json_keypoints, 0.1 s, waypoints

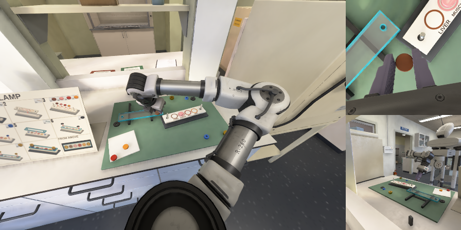R 672 101 118, 43 -14 -89, -32 -95 -1, 26. Base. Head 3 46. Camera 251 4 518, 70 3 -71, 5 -100 0
{"arm": {"points": [620.5, 117.5, 224.9, 679.1, 122.2, 117.8, 664.3, 79.0, 117.6]}, "base": [0.0, 0.0, 0.000], "head": [0.047, 0.795]}

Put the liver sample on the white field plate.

{"arm": {"points": [658.3, 59.8, 207.3, 716.3, 50.8, 100.2, 692.5, 12.2, 100.2]}, "base": [0.1, 0.2, 0.000], "head": [0.050, 0.795]}
